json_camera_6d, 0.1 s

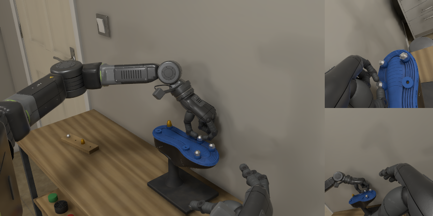R 106 144 688, -43 -15 89, 82 -47 31, 96, tips 15 -12 123, 21 106 124, 4 106 125, -13 107 122, -28 104 102. L 115 95 1142, 5 90 42, -87 -17 47, 7, tips 18 -31 106, 18 -62 107, 7 -45 63, -10 -43 56, -22 -41 51. Base. Camera 785, -6 -90 -43
{"right": {"position": [0.106, 0.144, 0.688], "rotation": [-0.374, -0.868, -0.326, 0.824, -0.473, 0.313], "gripper": 0.096, "thumb": [0.015, -0.012, 0.123], "index": [0.021, 0.106, 0.124], "middle": [0.004, 0.106, 0.125], "ring": [-0.013, 0.107, 0.122], "little": [-0.028, 0.104, 0.102]}, "left": {"position": [0.115, 0.095, 1.142], "rotation": [-0.498, 0.392, -0.774, -0.866, -0.171, 0.470], "gripper": 0.007, "thumb": [0.018, -0.031, 0.106], "index": [0.018, -0.062, 0.107], "middle": [0.007, -0.045, 0.063], "ring": [-0.010, -0.043, 0.056], "little": [-0.022, -0.041, 0.051]}, "base": [0.000, 0.000, 0.000]}

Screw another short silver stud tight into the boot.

{"right": {"position": [0.106, 0.144, 0.688], "rotation": [-0.376, -0.868, -0.326, 0.823, -0.474, 0.312], "gripper": 0.096, "thumb": [0.015, -0.012, 0.123], "index": [0.021, 0.106, 0.124], "middle": [0.004, 0.106, 0.125], "ring": [-0.013, 0.107, 0.122], "little": [-0.028, 0.104, 0.102]}, "left": {"position": [0.114, 0.093, 1.142], "rotation": [-0.195, 0.424, -0.884, -0.979, -0.037, 0.198], "gripper": 0.011, "thumb": [0.018, -0.029, 0.106], "index": [0.018, -0.064, 0.107], "middle": [0.007, -0.044, 0.065], "ring": [-0.010, -0.042, 0.056], "little": [-0.021, -0.041, 0.051]}, "base": [0.000, 0.000, 0.000]}
